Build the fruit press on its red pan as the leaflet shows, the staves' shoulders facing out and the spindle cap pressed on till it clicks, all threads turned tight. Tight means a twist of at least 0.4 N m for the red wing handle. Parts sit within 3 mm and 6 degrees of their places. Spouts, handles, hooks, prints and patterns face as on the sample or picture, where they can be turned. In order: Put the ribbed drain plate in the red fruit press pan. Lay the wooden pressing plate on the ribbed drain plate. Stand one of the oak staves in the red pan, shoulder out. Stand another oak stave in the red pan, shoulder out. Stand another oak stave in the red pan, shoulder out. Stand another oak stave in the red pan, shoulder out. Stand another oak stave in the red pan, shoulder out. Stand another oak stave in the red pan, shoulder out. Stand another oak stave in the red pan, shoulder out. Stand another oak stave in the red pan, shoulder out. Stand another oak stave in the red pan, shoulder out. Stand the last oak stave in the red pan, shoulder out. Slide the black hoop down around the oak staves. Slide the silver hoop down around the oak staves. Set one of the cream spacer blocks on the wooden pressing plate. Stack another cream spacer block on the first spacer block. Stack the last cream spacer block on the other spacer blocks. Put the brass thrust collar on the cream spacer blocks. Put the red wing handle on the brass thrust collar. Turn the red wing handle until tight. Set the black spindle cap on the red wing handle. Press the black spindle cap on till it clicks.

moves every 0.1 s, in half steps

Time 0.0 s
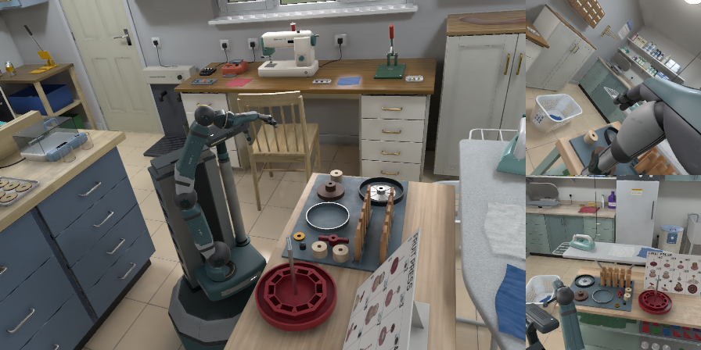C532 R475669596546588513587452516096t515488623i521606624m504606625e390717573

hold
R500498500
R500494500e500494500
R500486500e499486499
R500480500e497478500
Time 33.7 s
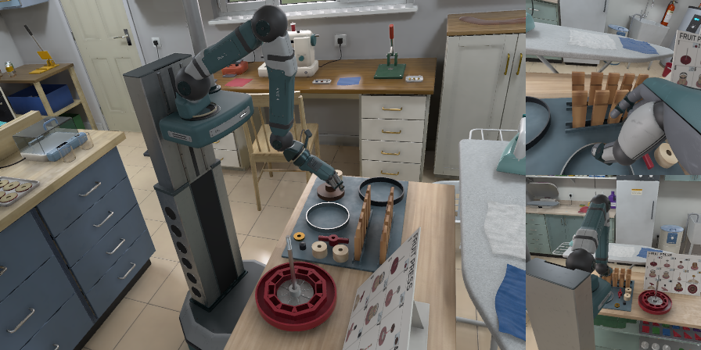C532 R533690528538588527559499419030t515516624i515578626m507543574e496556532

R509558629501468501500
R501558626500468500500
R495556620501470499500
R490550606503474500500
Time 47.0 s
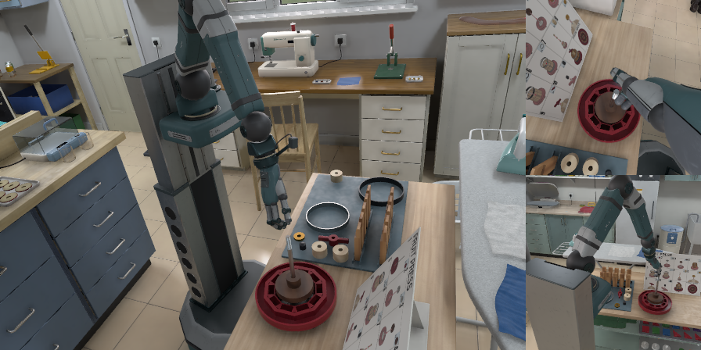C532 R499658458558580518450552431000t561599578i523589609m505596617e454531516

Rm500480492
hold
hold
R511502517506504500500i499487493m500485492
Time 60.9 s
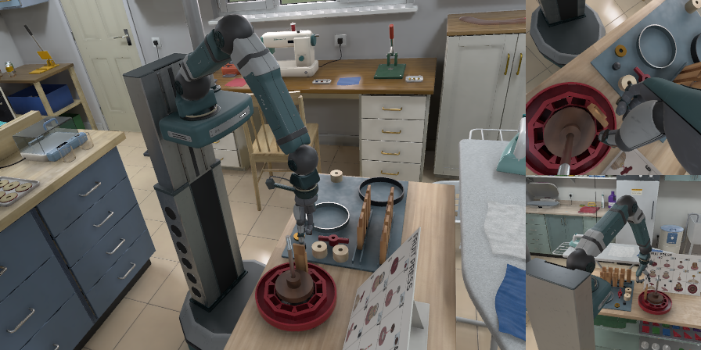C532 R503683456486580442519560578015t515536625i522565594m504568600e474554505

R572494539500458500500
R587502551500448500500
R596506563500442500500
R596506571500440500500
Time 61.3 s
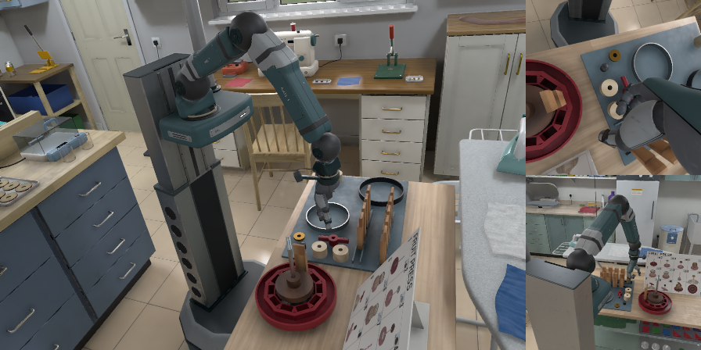C532 R523684468509580441487560579015t515536625i522565594m504568600e482555512

R593504577500440500500
R587504580500440500500
R586506584500440500500
R582506588499442499500
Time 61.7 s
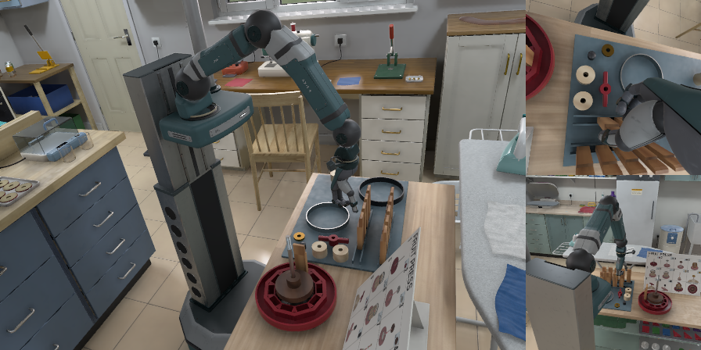C532 R543685486534580451454560566015t515536625i522565594m504568600e492557522

R574506592499444499500
R566510592500446500500
R558514587500450500500
R543516567500462500500
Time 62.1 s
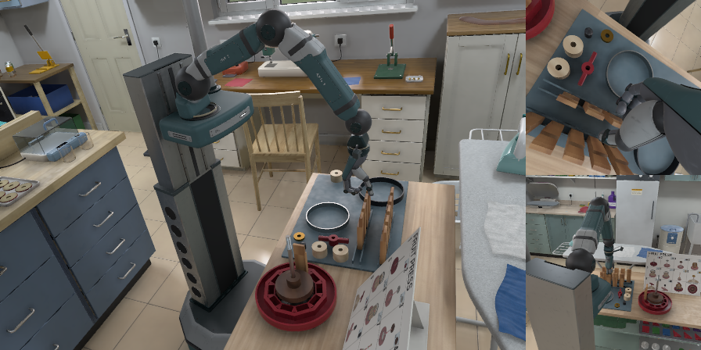C532 R557687506550580467433560544015t515536625i522565594m504568600e499559533

R525516545500476500500
R511510523500488500500
hold
hold
hold
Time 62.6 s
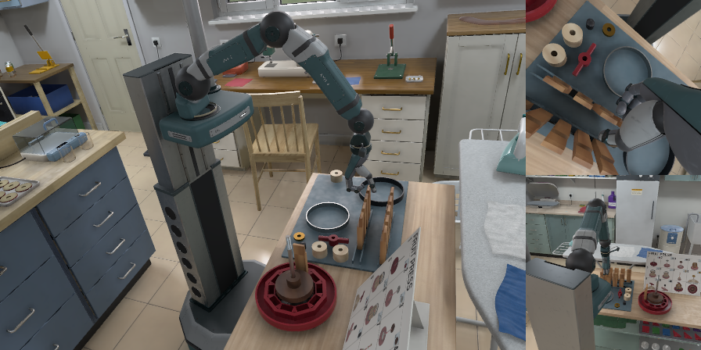C532 R559689510552580471430560538015t515536625i522565594m504568600e501561536

R499516499
R500532497499498499500
R500542497
R500544500500500500500
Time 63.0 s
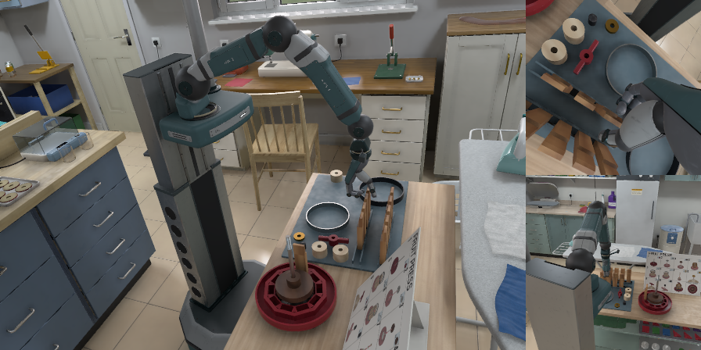C532 R559695510553580472430560538015t515536625i522565594m504568600e502565535

R501536499
R506526497
R506514497
hold
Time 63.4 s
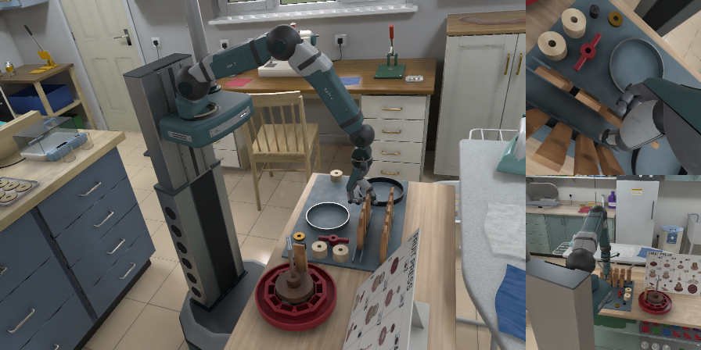C532 R560701510553580471430560538015t515536625i522565594m504568600e504571535

hold
hold
Rt503516494
hold
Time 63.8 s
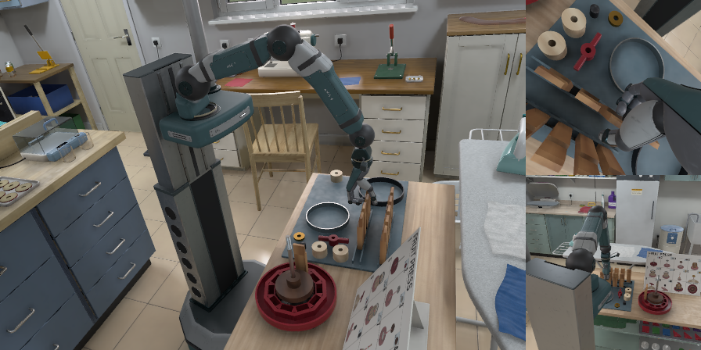C532 R560701510553580471430560538012t516539624i522565594m504568600e504571535

Rt503516494
Rt503515492
Rt502515491
Rt502514491
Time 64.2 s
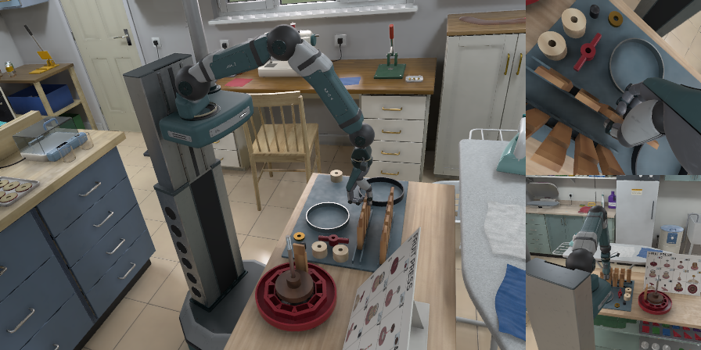C532 R560701510553580472430560538000t518552619i522565594m504570599e504571535

Rt502514491
Rt501513492m500497501
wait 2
R499492499
R499484499
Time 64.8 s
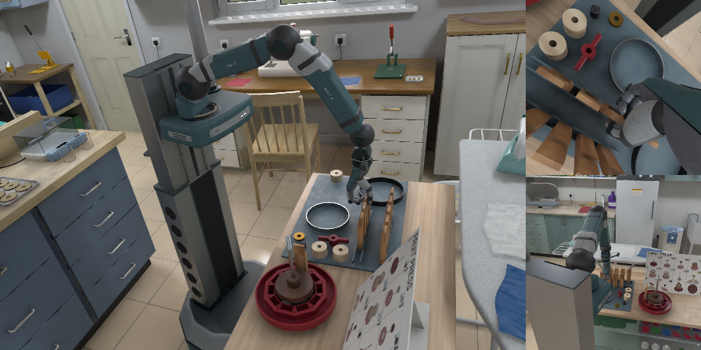C532 R560700510553580472430560538000t518554617i522565594m504571599e504570535

R500480500
R499480501
R499478501
R500480500t507511493
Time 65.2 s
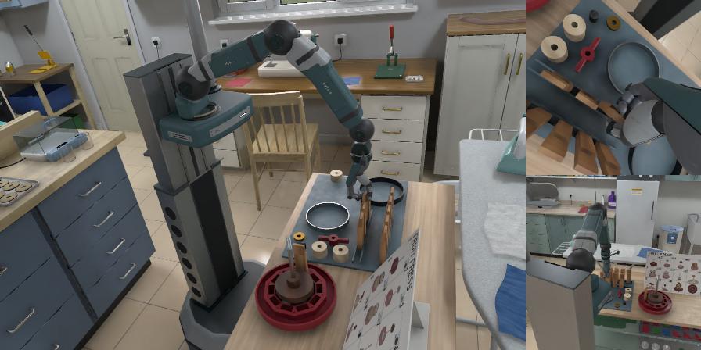C532 R560695510553580471430560538000t518555617i522566593m504570599e503567535

R500488500m500498501
hold
Rt504510494
hold
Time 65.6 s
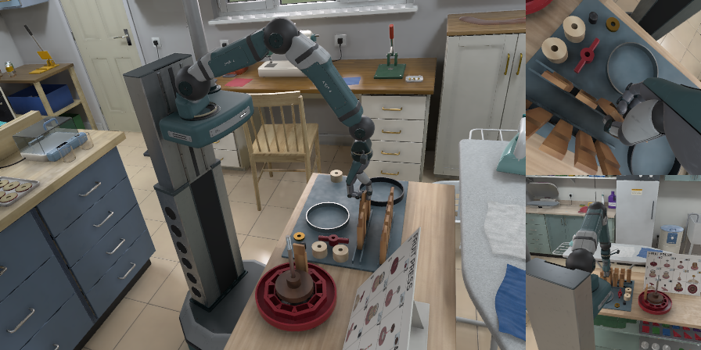C532 R560694510553580471430560538000t523555617i522567593m504569599e503566535

R500496500t502509495
R500474500
R499446499
R496418499
